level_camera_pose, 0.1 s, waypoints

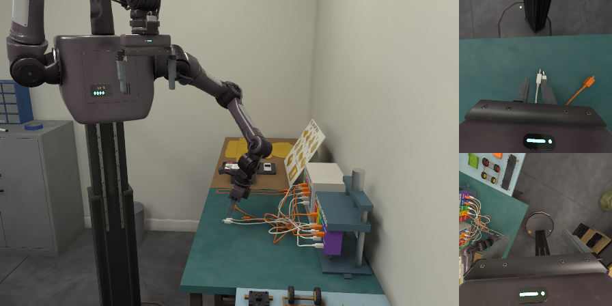R -199 114 935, 0 100 0, -89 0 -45, 110. L 4 644 1339, -34 94 7, 20 0 98, 24. Base. Camera 706, 0 29 96, 100 0 0
R450529484500600500411500455110 L501661585466594507520500598024 B500500500

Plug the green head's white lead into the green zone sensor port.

L499666584465594508521500598024
